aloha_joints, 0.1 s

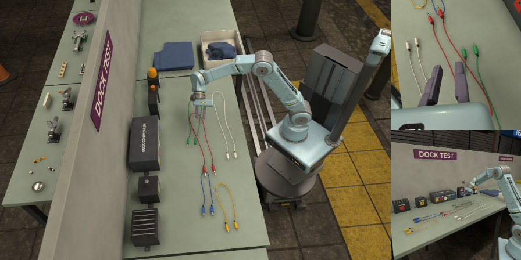R joints 42 31 -5 88 30 90 38, 543 -281 135, 54 56 -62, 72 -70 -1, 23. Torso joints 388. Base. Camera 1163 558 1297, -37 -52 -77, -78 62 -5
[0.741, 0.541, -0.089, 1.536, 0.522, 1.574, 0.670, 0.33, 0.388, 0.000, 0.000, 0.000]

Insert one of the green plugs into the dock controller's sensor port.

[0.755, 0.679, -0.075, 1.369, 0.483, 1.622, 0.647, 0.33, 0.388, 0.000, 0.000, 0.000]
